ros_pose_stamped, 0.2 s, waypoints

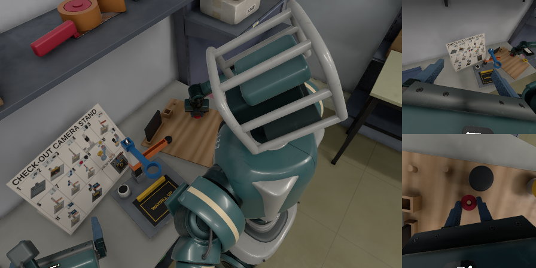R 492 -304 47, 18 -23 -96, -78 -62 0, 34. L 209 432 538, 80 -34 -50, -46 -88 -14, 110. Base. Camera -97 400 1039, 39 -49 -78, -79 -62 -1
right_pose: {position: {x: 0.4918, y: -0.3043, z: 0.0465}, orientation: {x: 0.891, y: -0.430, z: 0.131, w: 0.064}}
right_gripper: {position: 0.0344}
left_pose: {position: {x: 0.2092, y: 0.4319, z: 0.5378}, orientation: {x: 0.832, y: -0.238, z: 0.498, w: 0.059}}
left_gripper: {position: 0.1100}
base: {forward: 0.0000, left: 0.0000, turn_left: 0.000}

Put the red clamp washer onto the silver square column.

right_pose: {position: {x: 0.4911, y: -0.2908, z: 0.0645}, orientation: {x: 0.904, y: -0.403, z: 0.133, w: 0.060}}
right_gripper: {position: 0.0291}
left_pose: {position: {x: 0.2093, y: 0.4320, z: 0.5377}, orientation: {x: 0.832, y: -0.238, z: 0.498, w: 0.059}}
base: {forward: -0.0001, left: -0.0001, turn_left: 0.000}
